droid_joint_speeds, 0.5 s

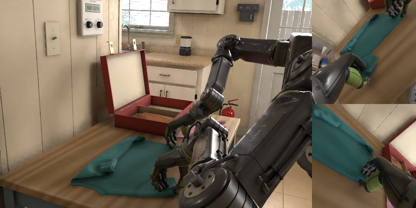R joints 92 37 -128 124 -154 68 -67, 421 -134 15, 3 0 -100, 100 -1 3, 21, tips 15 30 123, 21 65 125, 4 66 125, -13 63 122, -28 65 110. L joints 38 53 -75 137 14 -76 67, 346 136 15, 3 0 -100, -97 26 -3, 22, tips 15 -29 123, 21 -66 125, 4 -67 125, -12 -64 121, -28 -66 109. Torso joints 448. Base. Camera 125 838 461, 35 -89 -27, -92 -38 4

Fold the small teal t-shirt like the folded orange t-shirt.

[-0.01, -0.01, 0.00, -0.03, 0.01, -0.02, -0.01, 0.98, 0.000, 0.010, -0.002, 0.000, -0.008, -0.001, 0.000, -0.006, -0.001, 0.000, -0.006, 0.000, 0.002, -0.006, 0.000, 0.01, -0.01, 0.01, -0.03, 0.01, 0.02, -0.01, 0.95, 0.000, -0.009, -0.001, 0.000, 0.007, 0.000, 0.000, 0.006, -0.001, 0.000, 0.005, 0.000, 0.000, 0.005, 0.000, 0.000, 0.000, 0.000, 0.000]
